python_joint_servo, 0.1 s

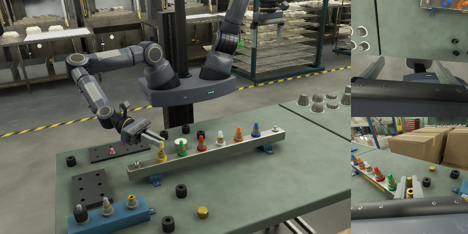R joints 76 70 61 90 18 28 -117, 580 -331 953, 75 62 -24, 64 -77 0, 12. L joints -12 7 4 97 -20 82 19, 395 206 1186, 0 0 -100, 0 -100 0, 110. Torso joints 586. Base. Camera 1429 -552 1437, -86 29 -41, 34 94 -7
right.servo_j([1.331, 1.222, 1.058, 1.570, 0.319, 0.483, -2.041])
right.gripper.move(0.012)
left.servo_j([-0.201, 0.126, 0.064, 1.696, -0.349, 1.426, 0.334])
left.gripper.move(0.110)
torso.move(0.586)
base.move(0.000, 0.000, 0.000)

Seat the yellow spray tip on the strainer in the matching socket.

right.servo_j([1.331, 1.236, 1.053, 1.562, 0.314, 0.485, -2.049])
right.gripper.move(0.008)
